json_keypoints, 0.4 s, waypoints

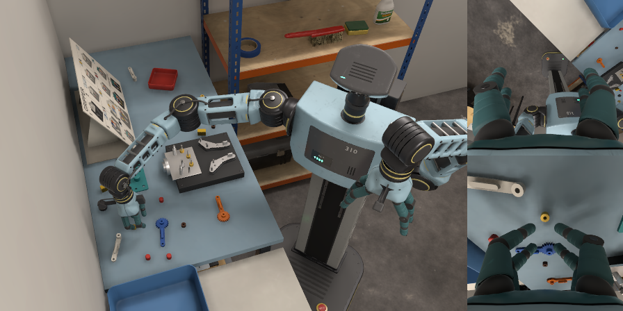R 476 -498 49, -10 14 -99, -83 -56 0, 27, tips 18 -22 131, 19 22 131, -19 22 131, -19 -22 131. L 412 167 533, 0 0 -100, 0 -100 0, 112, tips 19 66 131, 19 -66 131, -19 -66 131, -19 66 131. Base. Camera 1068 175 1375, -57 -31 -76, -50 86 2
{"right": {"points": [488.2, -515.1, 166.8, 495.8, -485.1, 48.5, 456.9, -511.5, 48.6], "thumb": [18.5, -21.7, 131.0], "index": [18.6, 21.5, 130.8], "middle": [-18.6, 21.9, 131.0], "ring": [-18.6, -21.8, 131.0]}, "left": {"points": [412.0, 166.5, 652.6, 411.9, 100.7, 532.5, 411.8, 232.4, 532.6], "thumb": [18.6, 66.1, 131.0], "index": [18.6, -66.1, 131.0], "middle": [-18.6, -66.1, 131.0], "ring": [-18.6, 66.1, 131.0]}, "base": [0.0, 0.0, 0.000]}

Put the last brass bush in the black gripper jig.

{"right": {"points": [489.6, -516.5, 136.9, 493.0, -489.5, 18.6, 462.7, -510.2, 18.7], "thumb": [18.5, -16.7, 131.0], "index": [18.6, 14.5, 130.8], "middle": [-18.6, 13.9, 131.0], "ring": [-18.6, -16.8, 131.0]}, "left": {"points": [411.9, 166.4, 652.6, 411.7, 100.7, 532.6, 411.6, 232.4, 532.7]}}
